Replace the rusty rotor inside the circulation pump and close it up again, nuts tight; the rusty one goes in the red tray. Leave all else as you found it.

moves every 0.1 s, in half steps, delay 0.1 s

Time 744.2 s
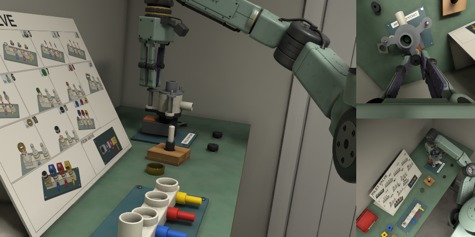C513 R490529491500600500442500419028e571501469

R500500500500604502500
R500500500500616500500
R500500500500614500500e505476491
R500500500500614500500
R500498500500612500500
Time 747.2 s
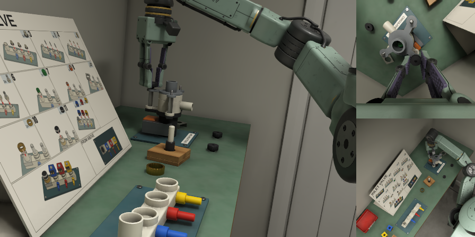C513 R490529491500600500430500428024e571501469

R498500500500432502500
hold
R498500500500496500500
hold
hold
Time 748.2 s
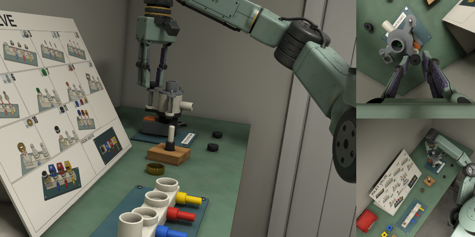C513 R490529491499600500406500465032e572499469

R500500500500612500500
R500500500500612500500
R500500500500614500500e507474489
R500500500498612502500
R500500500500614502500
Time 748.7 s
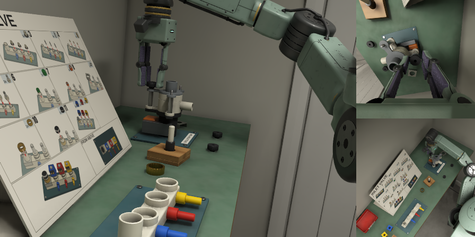C513 R490529491500600500422500562032e573493466

R500500500500614500500e500498498
R500498500500614500500
R500500500498612500500e500500500
R500498500500612500500e500506502
R500502500500612500500
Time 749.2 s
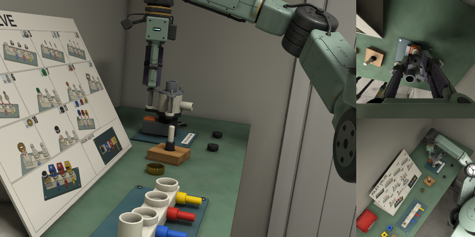C513 R490529491500600500514500599032e573493466

R500502500500598500490
R500498500500524500500
R500498500500438500500
R500500500500394500500
R500500500500386500500
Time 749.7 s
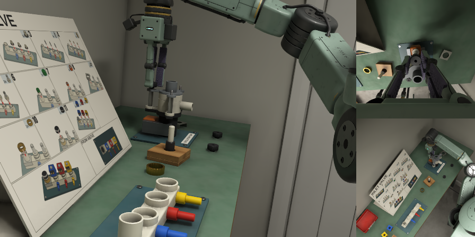C513 R490529491500600500512500599025e573494466

R500500500500386500496
R500500502500386500500
R500500502500386500500
R500500502500386500500
R500500502500388500500
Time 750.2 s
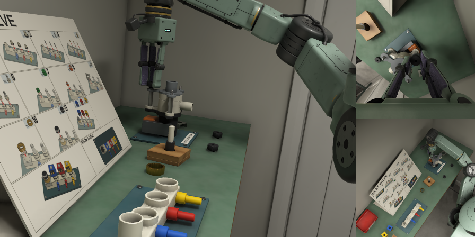C513 R490529491500600500421500561024e572499469

R498500502500386500500e500500500
R498500502500386500500
R498500502500384500500
R498500502500384500500e498504500
R498500502500386500500e505486493
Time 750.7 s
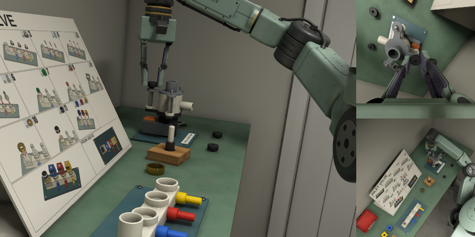C513 R490529491500600500408500462024e572500469

R498500500500388500500
R498500500502404500510
R498500500500478500508
R498500500500562500500
R500500500500606500500
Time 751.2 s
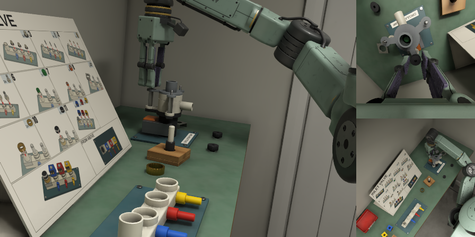C513 R490529491500600500429500429033e571499469

R502500500500614500500
R500500500500614502500
R500500500500614500500
R500500500500614500500
R500500500500614500500e505474489
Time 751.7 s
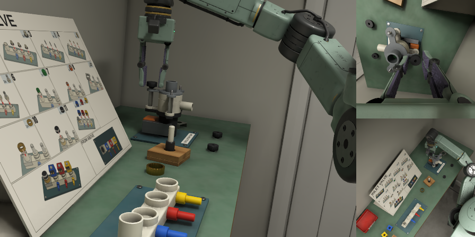C513 R490529491500600500403500525032e573495467

R500500500500616500500e503486494
R500500500500614502500e502498500
R500500500500612502500
R500498500500614500500e500504502
R500498500500614500500
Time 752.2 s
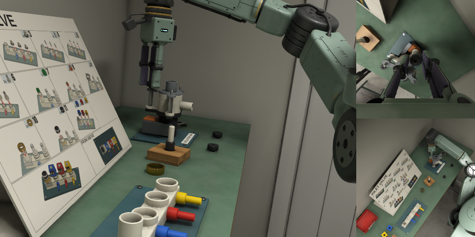C513 R490528491500600500472500596032e573493466

R500502502500614500500
R500500500500614500500e500504500
R500500500500600500489
R500502500500522500500
R500498500500438500500
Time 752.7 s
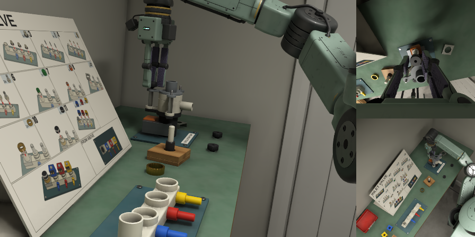C513 R490529491500600500548500588025e573493466

R500500500500396500500
R500500500500386500500
R500500500500384500495
R500500500500384500500
R500500502500386500500
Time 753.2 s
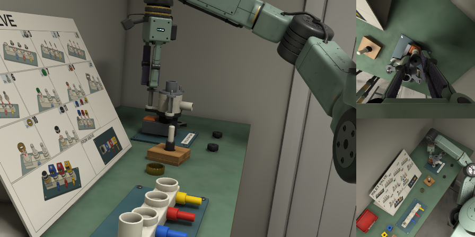C513 R490529491500600500452500588025e572498468

R500500502500384500500
R500500502500384500500e500500500
R500500502500388500500
R500500502500390500500
R498500502500386500500e498502500
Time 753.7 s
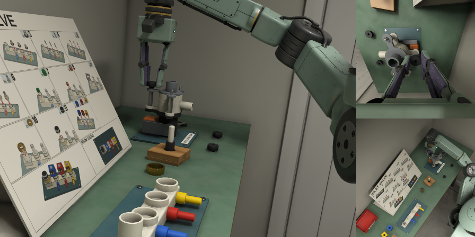C513 R490529491500600500400500504025e572500469

R498500502502386500500e501488496
R498500502502386500500
R498500502500386500500
R498500502500394500500
R498500502502434500500
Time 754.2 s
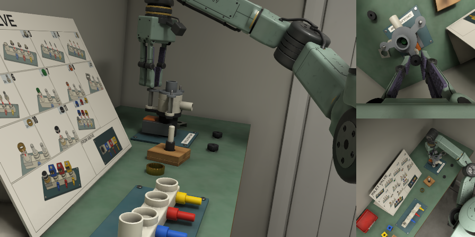C513 R490529491500600500445500417025e571501469

hold
R498500500500496502500
hold
R498500500500508500510
R498500500500544500507
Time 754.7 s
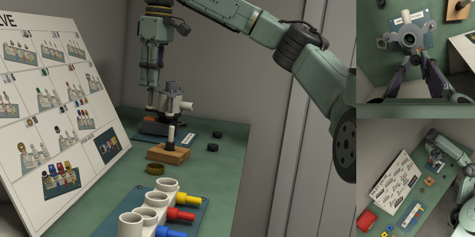C513 R491529491500600500453500411025e571502469

R498500500500584500500
R500500502500604500500
R500498500500606502500
R500500500500608500500e507480493
R500500500500608500500
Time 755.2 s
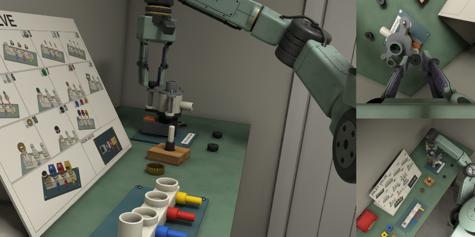C513 R490529491500600500402500478032e572498468

R498500500500608500500
R500500500500608500500
R500500500500608500500
R500498500500608502500
R500500500500606502500e504498499
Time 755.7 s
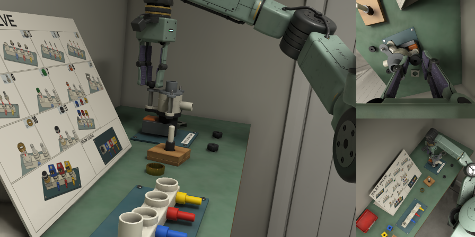C513 R490529491500600500428500569032e573493466

R500500500500608500500
R500502500500608500500
R500498500500606500500e500502500
R502500500500606500500
R500502500498606500500
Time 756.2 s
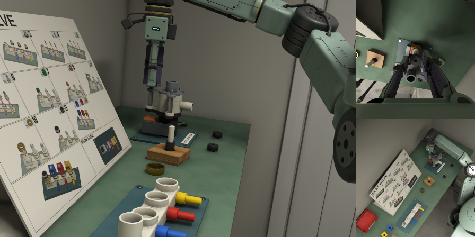C513 R490529491500600500517500599032e573493466

R500500500500608500500e500504502
R500498500500592500490
R500500500500520500500
R500500500500442500500
R500500500500402500500
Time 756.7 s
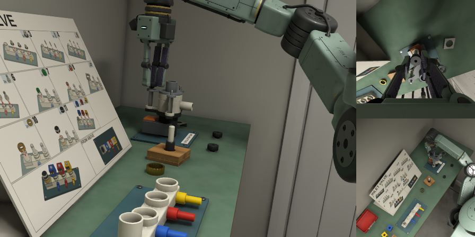C513 R490528491500600500552500586025e573494466

R500500500500394500500
R500500500500392500495
R500500500500394500500
R500500502500392500500
R500500502500392500500
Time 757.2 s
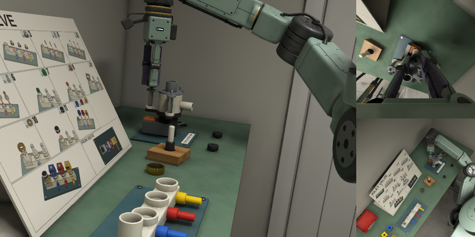C513 R490528491500600500458500591024e572498468

R500500502500392500500e500506502
R500500502500394500500e502496498
R500500502500392500500
R498500502500394500500
R498500502500392500500e500500500
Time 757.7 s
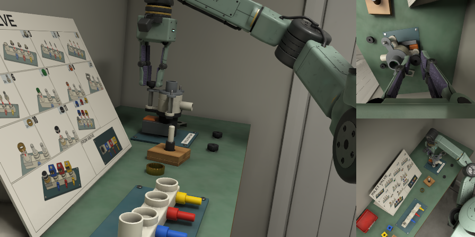C513 R490528491500600500401500516024e571500469

R498500502500392500500e505490495
R498500502502392500500
R498500502500394500500
R498500502500394500500
R498500500500410502510
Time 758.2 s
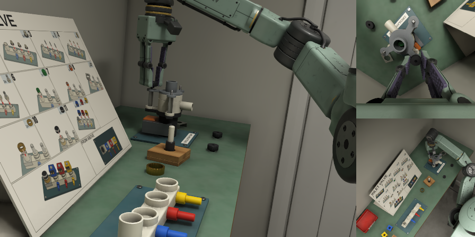C513 R490528491500600500432500427024e571501469

R498500500500480502507
R498502500500558500500
R500500500500598500500
R500500500500606500500
R500498500500606500500
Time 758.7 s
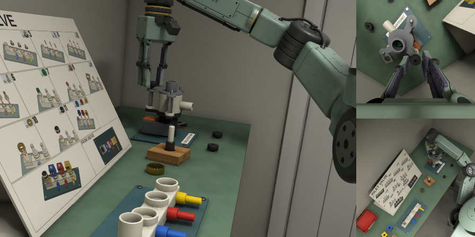C513 R490528491500600500408500460032e572499469

R500500500500606500500
R500500500500604500500
R500500500500606500500
R500500500500608500500
R500500500500606500500
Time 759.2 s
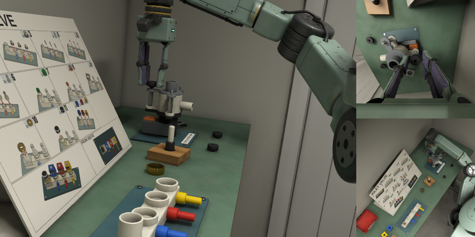C513 R490528491500600500416500554032e573495467

R500500500500608502500e507474489
R500500500500608502500e505488495
R500498500500608500500e502500500
R500500500498608500500
R500500500500606500500e500506502
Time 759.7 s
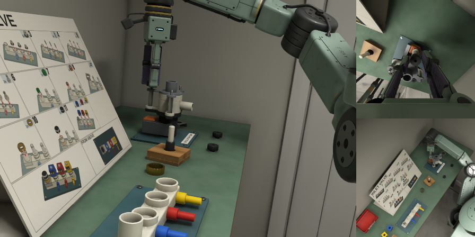C513 R490528491500600500498500600032e573492466

R502500500500608500500
R500502500500606500500
R500498500500594500490e498506502
R500500500500520500500
R500502502500440500500
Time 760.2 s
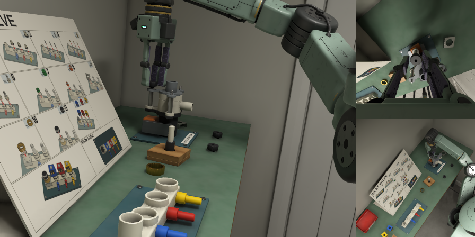C513 R490528491500600500565500576028e573494467

R500500500500400500500
R500500500500392500500
R500500500500392500500
R500500500500392500496
R500500502500394500500
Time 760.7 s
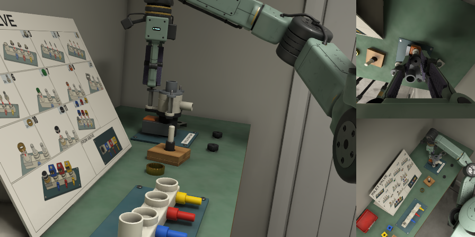C513 R490528491500600500477500597025e572499468

R500500502500392500500e500500500
R500500502502392500500
R500500502502392500500
R500500502500394500500
R500500502500392500500e504492497
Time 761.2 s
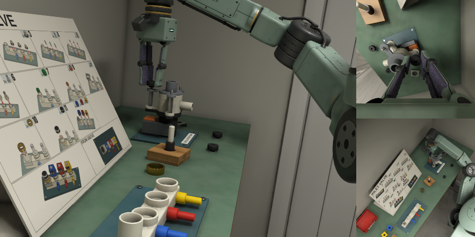C513 R490528491500600500407500536025e571501469

R498500502500392500500
R498500502500394500500
R498502502500392500500e498508502
R498500500500390502500e507488495
R498500500502394502500
